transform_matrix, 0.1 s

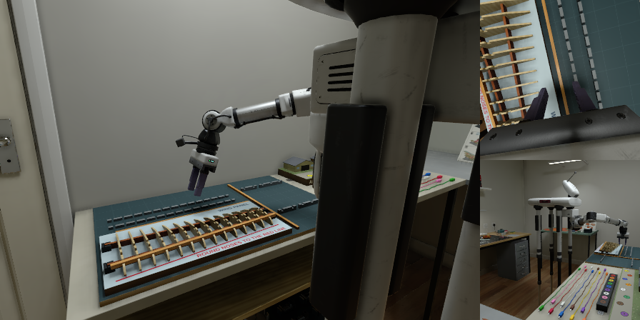R 737 75 104, 0 34 -94, 100 -1 0, 48. Base. Camera -5 346 388, 84 -49 -24, -51 -86 0
matrix: 0.007 1.000 0.004 0.737 0.941 -0.008 0.339 0.075 0.339 0.001 -0.941 0.104; gripper: 0.048
base: 0.000 0.000 0.000

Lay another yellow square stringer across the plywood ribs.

matrix: 0.010 1.000 -0.002 0.737 0.896 -0.008 0.444 0.085 0.444 -0.006 -0.896 0.083; gripper: 0.014
